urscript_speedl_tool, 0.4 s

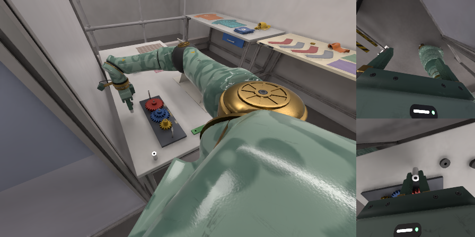R -248 458 497, 1 100 1, -46 0 89, 17. L -489 283 -260, 0 100 1, 47 -1 88, 110. Base. Head -62 48. Camera 1382, 0 74 67, 100 0 0

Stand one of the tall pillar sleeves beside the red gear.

speedl(in_tool([-0.070, 0.039, -0.130, 0.00, 0.00, 0.00]), a=5) # right
rq_move(235) # right
speedl(in_tool([0.000, 0.000, 0.000, 0.00, 0.00, 0.00]), a=5) # left
rq_move(0) # left
set_base([0.000, 0.000, 0.000])
set_head([0.00, 0.00])
